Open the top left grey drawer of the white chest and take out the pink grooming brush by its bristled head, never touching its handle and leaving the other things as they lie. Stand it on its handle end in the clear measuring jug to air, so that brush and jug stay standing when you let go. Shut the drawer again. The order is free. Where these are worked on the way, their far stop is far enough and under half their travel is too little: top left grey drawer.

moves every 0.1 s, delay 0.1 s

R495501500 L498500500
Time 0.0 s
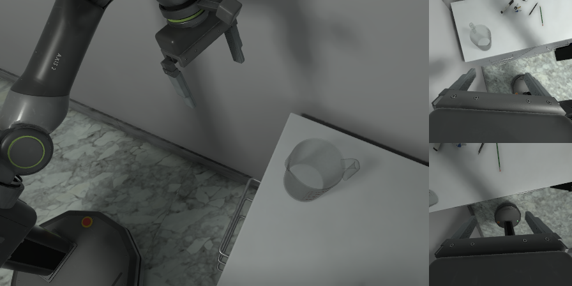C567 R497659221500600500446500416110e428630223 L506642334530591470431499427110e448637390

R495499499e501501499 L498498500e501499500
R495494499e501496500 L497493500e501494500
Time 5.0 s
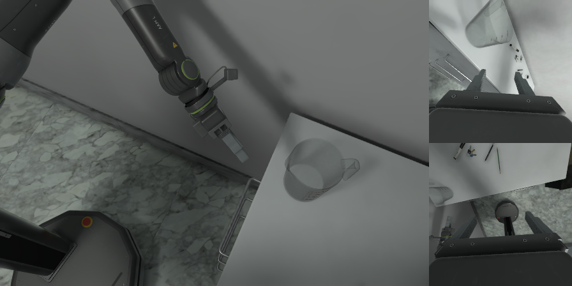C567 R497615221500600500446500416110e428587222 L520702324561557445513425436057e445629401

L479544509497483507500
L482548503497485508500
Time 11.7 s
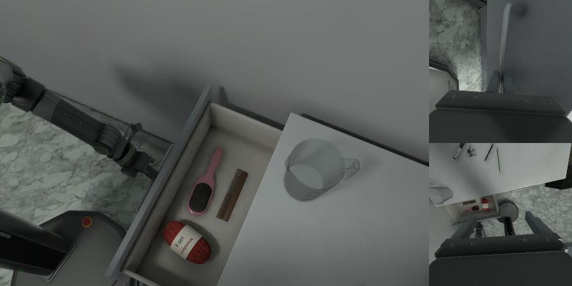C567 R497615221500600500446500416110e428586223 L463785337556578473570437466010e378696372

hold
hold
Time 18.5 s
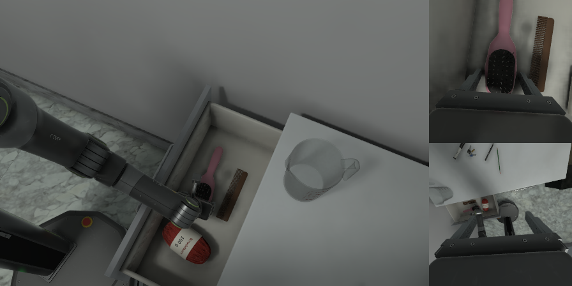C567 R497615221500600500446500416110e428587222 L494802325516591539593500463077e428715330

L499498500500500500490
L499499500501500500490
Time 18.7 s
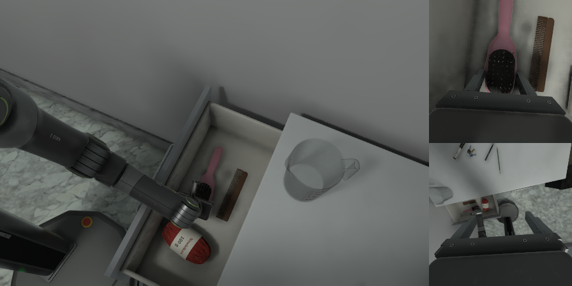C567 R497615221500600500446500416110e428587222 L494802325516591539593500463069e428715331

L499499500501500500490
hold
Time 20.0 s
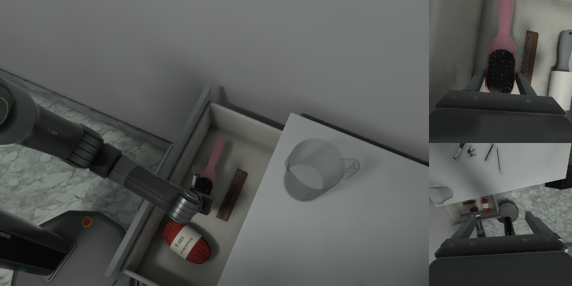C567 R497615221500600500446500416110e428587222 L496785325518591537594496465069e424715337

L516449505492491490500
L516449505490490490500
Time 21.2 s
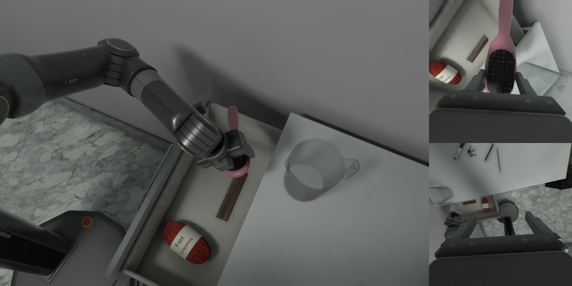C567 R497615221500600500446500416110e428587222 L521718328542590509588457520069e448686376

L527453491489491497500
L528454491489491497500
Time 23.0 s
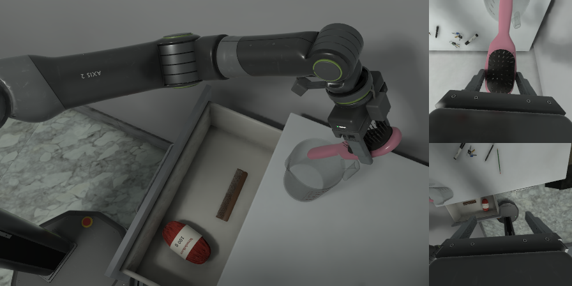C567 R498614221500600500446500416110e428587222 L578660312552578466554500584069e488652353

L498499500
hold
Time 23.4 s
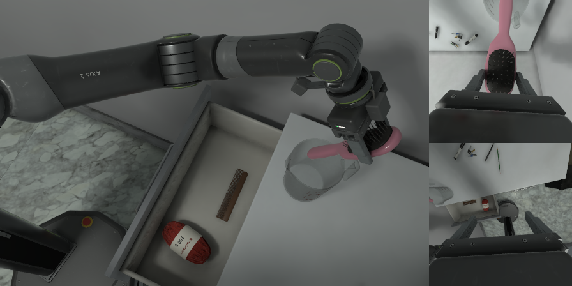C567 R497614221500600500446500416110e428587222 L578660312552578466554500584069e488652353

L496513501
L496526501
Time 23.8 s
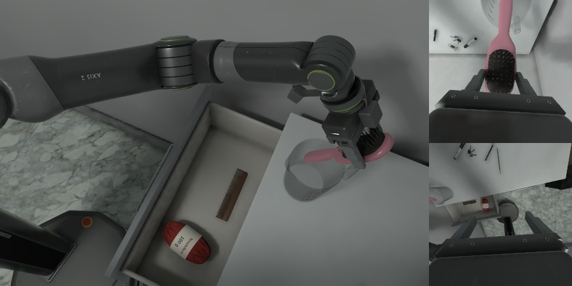C567 R497614221500600500446500416110e428587222 L577669313552578466554500584069e486656355

L495543502
L496539501
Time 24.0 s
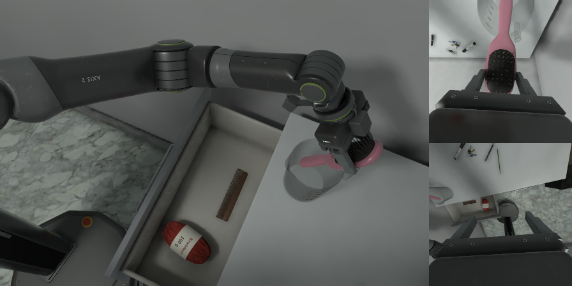C567 R497614221500600500446500416110e428587222 L577677313552578466554500584069e483660356

L496534501
L496530500
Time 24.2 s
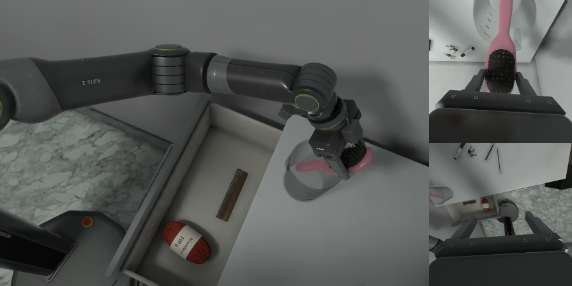C567 R498614221500600500446500416110e428587222 L576688314552578466554500584069e481665357

L497527500
L498521500
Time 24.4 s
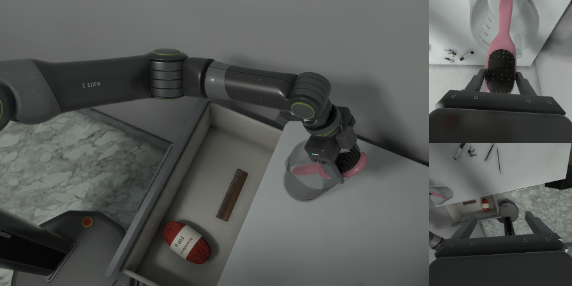C567 R498614221500600500446500416110e428587222 L576695314552578466554500584069e479668356

L498515500
L498509500
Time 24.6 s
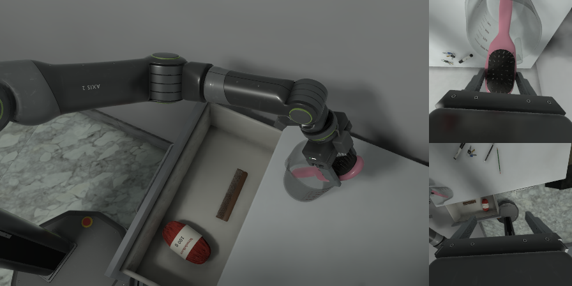C567 R497614221500600500446500416110e428587222 L576700314552578466554500584069e478671356

L498504499500500499524
L498500499
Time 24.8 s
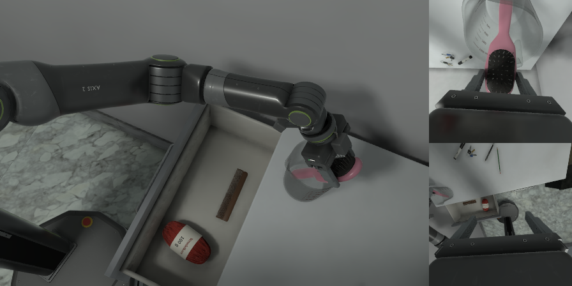C567 R498614221500600500446500416110e428587222 L576702314552578466554500584069e478672355

L498499500500500500500
hold
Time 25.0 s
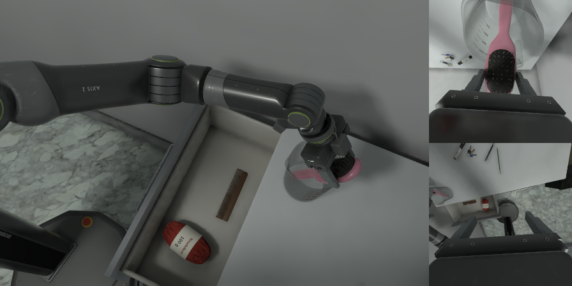C567 R497614221500600500446500416110e428587222 L576702314553578466554500584069e478672355

hold
hold
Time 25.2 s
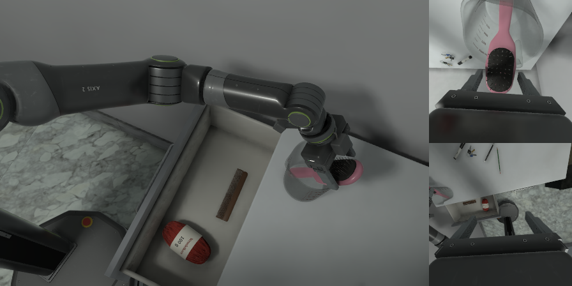C567 R497614221500600500446500416110e428587222 L576702314553578466554500584086e478672355

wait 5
L497498499
hold
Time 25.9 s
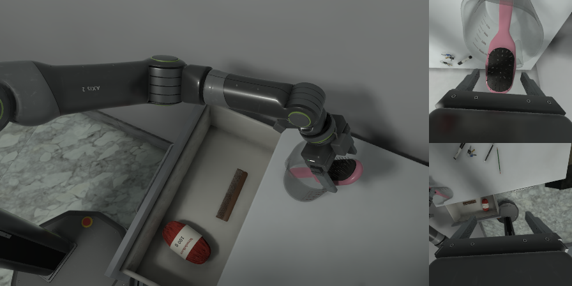C567 R497615221500600500446500416110e428587222 L576702314553578466554500584093e478672355

L497498500
L497498500
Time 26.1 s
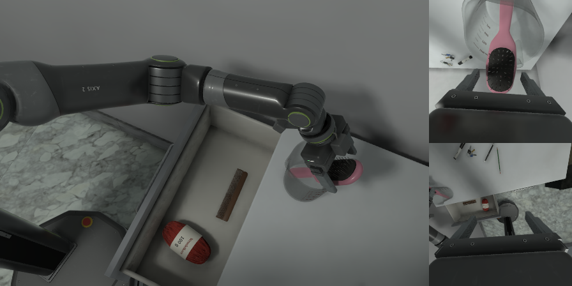C567 R497615221500600500446500416110e428587222 L576702314553578466554500584093e478672355

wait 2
L493496503
L487493507
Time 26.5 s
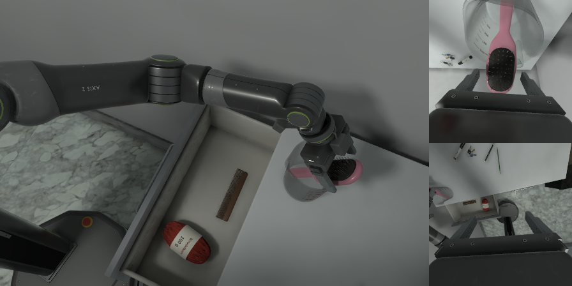C567 R497614221500600500446500416110e428587222 L576702314553578466554500584093e478672355

L478488514500499500500
L469485520500499499500
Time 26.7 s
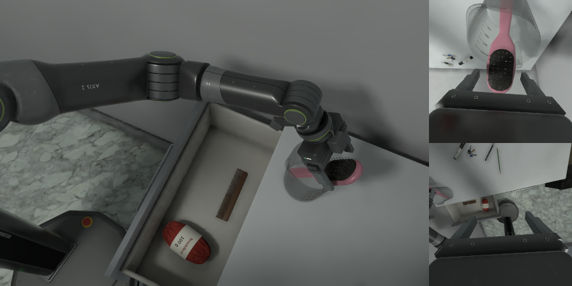C567 R498615221499600500446500416110e428587222 L574701315552578466554500584093e476672359

L459489520
L451497517501500500500
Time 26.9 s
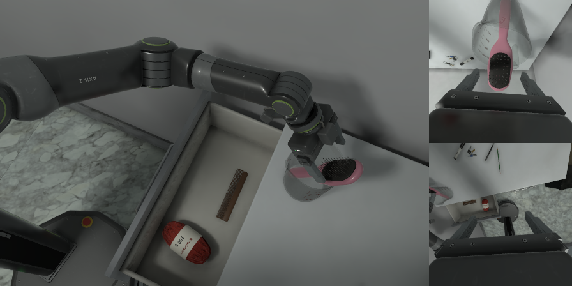C567 R498615221499600500446500416110e428587222 L567698320553578467553499585093e472669368

L449506513
L448513509501500500460
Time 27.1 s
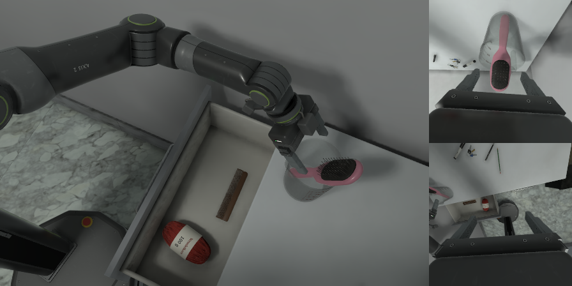C567 R497614221500600500446500416110e428587222 L557697324553578468553499585093e465665379

L449517507501500501460
L450520507501501501460
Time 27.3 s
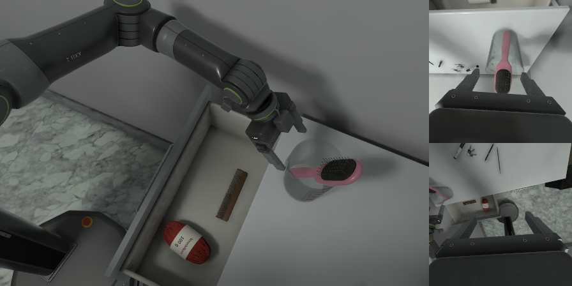C567 R497614221500600500446500416110e428587222 L546700326554578468553498585093e457660387

L451523507500501501500
L452525507499501501500
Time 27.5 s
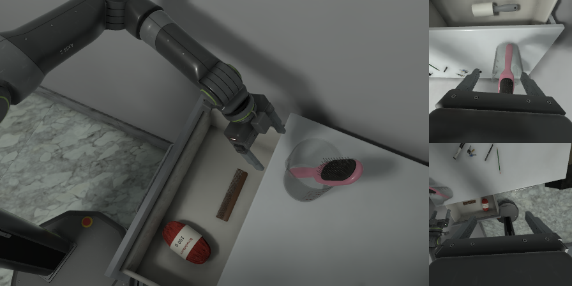C567 R497615221500600500446500416110e428587222 L535705328553579469553498585093e451654394

L453527507499501501460
L455528507499502501460
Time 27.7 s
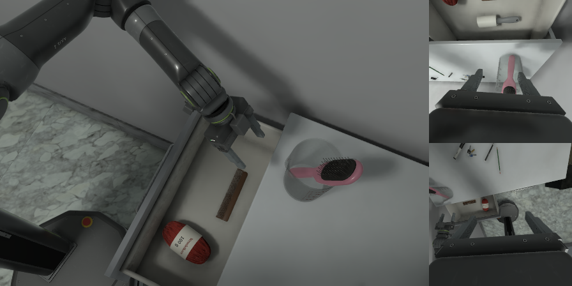C567 R497615221500600500446500416110e428587222 L525711330552579468554499584072e445651398

L456529507498502501460
L455529508498501500460
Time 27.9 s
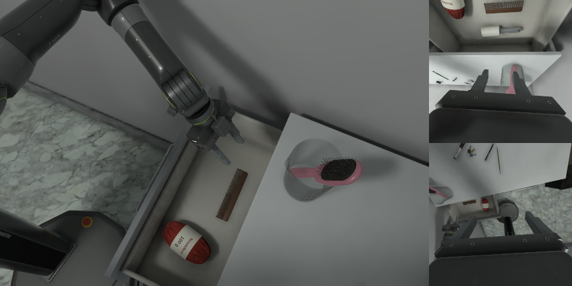C567 R497615221500600500446500416110e428587222 L515717331551579467555500583051e439650401

L454528510498500500464
L454526510
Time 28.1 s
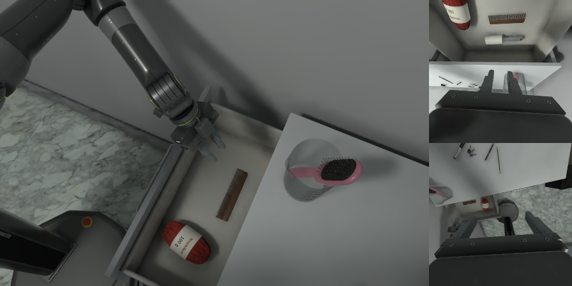C567 R497615221500600500446500416110e428587222 L506724333551579465556501583022e432653403

L453524510499500499500
L453523510498499499500
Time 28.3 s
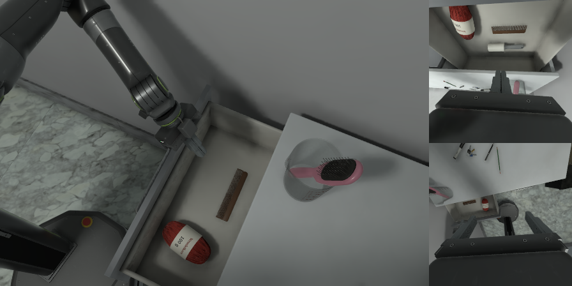C567 R497615221500600500446500416110e428587222 L496730336551578464556502583000e423656404

L453523511
L454523510499498499500
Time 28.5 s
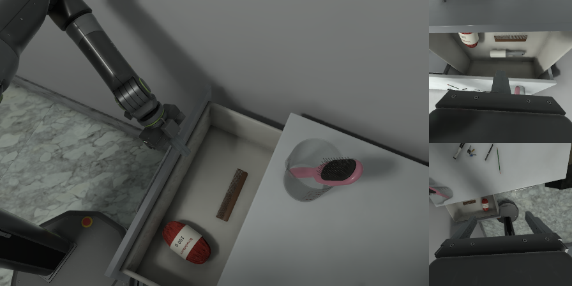C567 R497615221500600500446500416110e428587222 L485736338552577463555503583000e411659405

L455527508499496498500
L458530505500495497500
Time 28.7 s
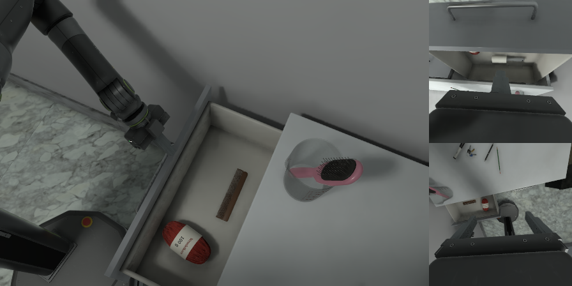C567 R497615221500600500446500416110e428587222 L476741341553576463554503584000e400662404

L466533500500495497500
L477534495500494496500
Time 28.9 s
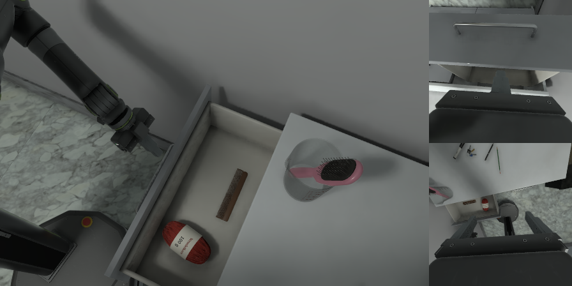C567 R497615221500600500446500416110e429587222 L466748342556575465551502586000e385668398

L493532488500495496500
L505527484499496497500
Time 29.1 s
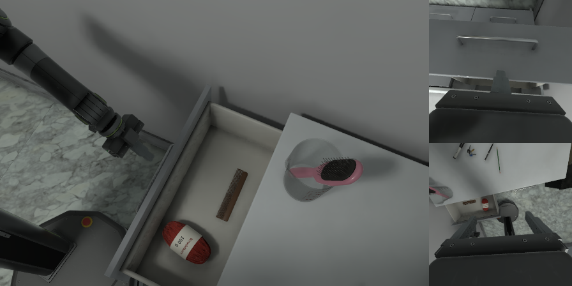C567 R496615221500600500446500416110e429587222 L461756342560573468547501588000e375676390

L512517486499498498500
L513507490
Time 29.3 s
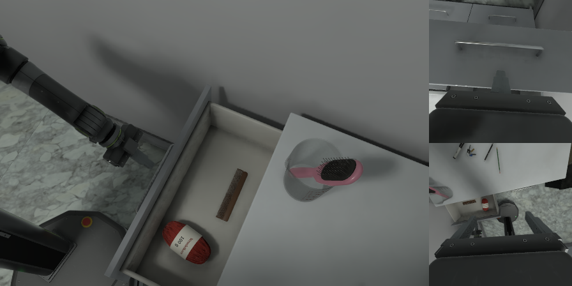C567 R496615221500600500446500416110e429587222 L462762338563571469544500590000e372684383

L513501493
L513499493
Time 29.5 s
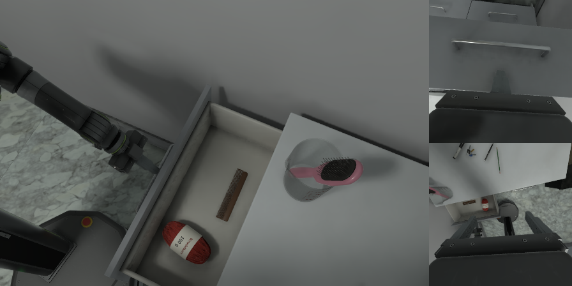C567 R497615221500600500446500416110e429588222 L465764336564570469544500590000e374687380

L515498492
L523498488
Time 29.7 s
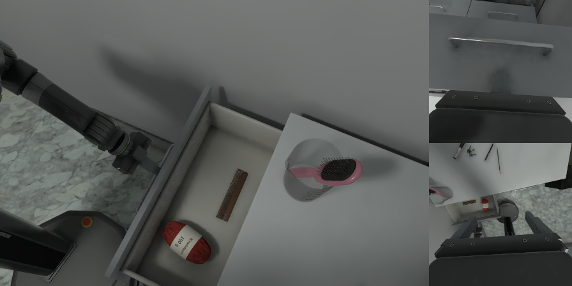C567 R497615221500600500446500416110e429587222 L467764335563571470543500590000e376688380

L529498486
L533498484
